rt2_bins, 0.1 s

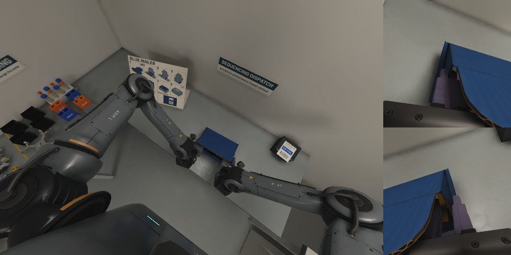R 429 -97 921, 76 0 -65, -8 -99 -9, 22. L 430 104 922, 77 0 -64, 7 -99 9, 2. Base. Camera 209 30 1665, 33 20 -92, 53 -85 0

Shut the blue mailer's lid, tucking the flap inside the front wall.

0 119 124 136 127 133 132 195 128 128 128 128 128 128 246 128 128 128
